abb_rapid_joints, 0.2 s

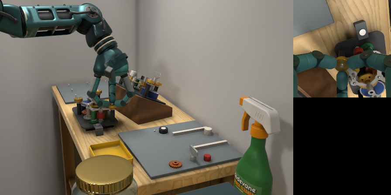R joints -38 -1 90 -37 -74 -109, 371 149 65, 0 1 -100, -89 45 1, 19, tips 0 -18 136, 15 9 137, -15 9 136. Torso joints 841. Base. Camera 457 -701 379, 1 95 -32, 100 -1 1
MoveAbsJ [-38.1,-1.0,90.3,-37.0,-73.7,-109.1], vmax, fine, tool0;
g_MoveTo 18.9;
Set_thumb [0.0,-18.2,136.3];
Set_index [15.3,8.8,136.6];
Set_middle [-15.1,8.7,136.3];
Set_torso [841.3];
Set_base [0.0,0.0,0.0];

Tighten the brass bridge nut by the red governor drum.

MoveAbsJ [-39.5,5.4,82.2,-39.8,-92.6,-82.9], vmax, fine, tool0;
g_MoveTo 4.0;
Set_thumb [0.0,-14.8,134.8];
Set_index [10.6,6.0,134.0];
Set_middle [-11.3,6.8,133.6];
